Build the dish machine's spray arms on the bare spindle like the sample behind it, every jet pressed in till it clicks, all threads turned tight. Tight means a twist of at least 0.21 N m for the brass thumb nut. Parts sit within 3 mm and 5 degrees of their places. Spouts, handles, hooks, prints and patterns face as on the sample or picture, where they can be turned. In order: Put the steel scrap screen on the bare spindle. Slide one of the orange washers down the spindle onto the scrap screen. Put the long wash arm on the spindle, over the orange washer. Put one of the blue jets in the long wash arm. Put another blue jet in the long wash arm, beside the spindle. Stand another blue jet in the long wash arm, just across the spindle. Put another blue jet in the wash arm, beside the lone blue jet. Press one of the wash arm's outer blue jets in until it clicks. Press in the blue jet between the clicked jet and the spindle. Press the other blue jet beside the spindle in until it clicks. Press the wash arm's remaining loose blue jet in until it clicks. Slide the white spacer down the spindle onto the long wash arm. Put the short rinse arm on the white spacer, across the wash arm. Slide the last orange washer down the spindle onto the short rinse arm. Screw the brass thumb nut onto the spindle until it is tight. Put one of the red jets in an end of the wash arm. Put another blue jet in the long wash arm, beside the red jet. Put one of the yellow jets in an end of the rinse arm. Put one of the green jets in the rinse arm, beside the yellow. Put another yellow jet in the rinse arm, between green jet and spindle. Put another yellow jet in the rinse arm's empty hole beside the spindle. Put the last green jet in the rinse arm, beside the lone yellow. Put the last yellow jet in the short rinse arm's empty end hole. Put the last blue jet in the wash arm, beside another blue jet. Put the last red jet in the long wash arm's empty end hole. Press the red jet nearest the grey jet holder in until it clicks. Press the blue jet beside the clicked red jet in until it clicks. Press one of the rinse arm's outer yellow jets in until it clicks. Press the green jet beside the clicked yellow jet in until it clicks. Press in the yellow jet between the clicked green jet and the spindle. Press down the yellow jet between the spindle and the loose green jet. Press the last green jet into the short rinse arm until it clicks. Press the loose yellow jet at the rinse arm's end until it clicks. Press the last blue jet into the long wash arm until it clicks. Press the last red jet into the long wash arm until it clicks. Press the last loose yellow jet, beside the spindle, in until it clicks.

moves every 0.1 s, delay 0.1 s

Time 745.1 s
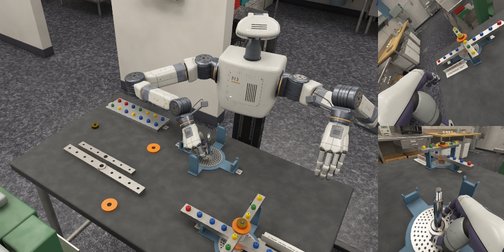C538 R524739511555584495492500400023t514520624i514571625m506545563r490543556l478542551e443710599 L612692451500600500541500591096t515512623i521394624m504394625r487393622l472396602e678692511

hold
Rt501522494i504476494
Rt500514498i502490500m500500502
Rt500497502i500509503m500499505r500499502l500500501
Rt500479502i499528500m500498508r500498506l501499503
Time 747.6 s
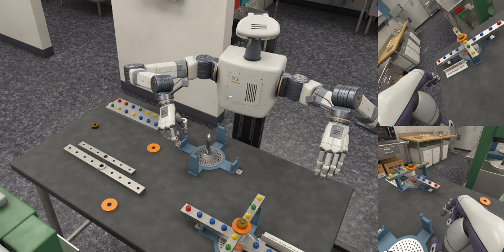C538 R497708497551584482467500405035t515513618i515581620m506544573r490540566l479539559e442697599 L613692451500600500541500591096t515512623i521394624m504394625r487393622l472396602e678692511

R452509461500520501500t500497500e505499487
R453513461500520501500e506498486
R453516461500520501500t499500500 Le501501501
R454518461499519501500t501500500
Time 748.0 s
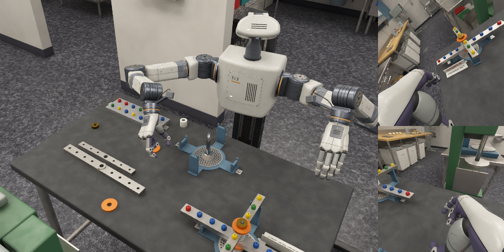C538 R478712483545584471445500417042t514507619i515586619m506544574r490540566l479539560e444696594 L613692451500600500541500591096t515512623i521394624m504394625r487393622l472396602e678692511

R454519461499519501500t501500500
R454523462499519501500
R455524461500519501500
R456526462500519501500
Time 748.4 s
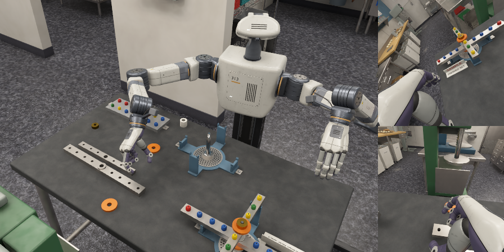C538 R460719468536585460426500433042t515508619i515586619m506544574r490540566l479539560e448697586 L613692451500600500541500591096t515512623i521394624m504394625r487393622l472396602e678691511

R457527462500518501500
R457529463499518501500
R459531464499518501500
R467532472500515501500
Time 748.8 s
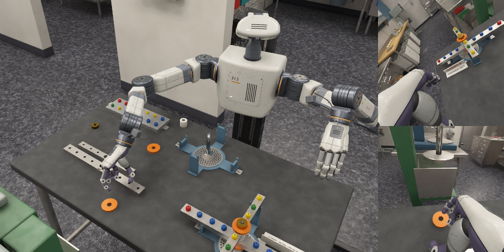C538 R443729455526585453413500451042t515508619i515586619m506544574r490540566l479539560e455700574 L613692451500600500541500591096t515512623i521394624m504394625r487393622l472396602e678691511

R478530480500510501500
R489520490499505501500
hold
hold
